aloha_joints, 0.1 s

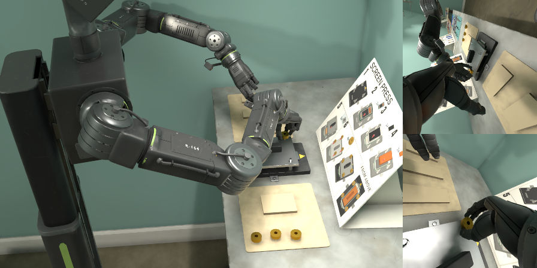R joints 60 9 -74 77 40 -59 35, 572 90 61, 0 4 -100, 83 56 3, 26, tips 12 19 105, 21 57 106, 5 58 105, -9 36 47, -18 35 42. L joints 64 72 -78 109 104 -36 -85, 513 238 125, 57 -5 -82, 9 100 0, 72, tips 13 3 105, 20 -81 106, 5 -82 105, -8 -34 56, -18 -33 50. Torso joints 772. Base. Camera 143 -1103 992, 12 80 -59, 98 -19 -7
[1.111, 1.251, -1.358, 1.902, 1.822, -0.630, -1.475, 0.89, 0.013, 0.003, 0.105, 0.020, -0.081, 0.106, 0.005, -0.082, 0.105, -0.008, -0.034, 0.056, -0.018, -0.033, 0.050, 1.049, 0.161, -1.292, 1.351, 0.690, -1.027, 0.608, 0.32, 0.012, 0.019, 0.105, 0.021, 0.057, 0.106, 0.005, 0.058, 0.105, -0.009, 0.036, 0.047, -0.018, 0.035, 0.042, 0.772, 0.000, 0.000, 0.000]

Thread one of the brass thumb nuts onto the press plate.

[1.111, 1.250, -1.358, 1.902, 1.822, -0.630, -1.475, 0.89, 0.013, 0.003, 0.105, 0.020, -0.081, 0.106, 0.005, -0.082, 0.105, -0.008, -0.034, 0.056, -0.018, -0.033, 0.050, 1.060, 0.164, -1.283, 1.378, 0.681, -1.066, 0.640, 0.51, 0.012, 0.011, 0.105, 0.020, 0.066, 0.106, 0.005, 0.066, 0.105, -0.009, 0.035, 0.050, -0.018, 0.034, 0.045, 0.772, 0.000, 0.000, 0.000]
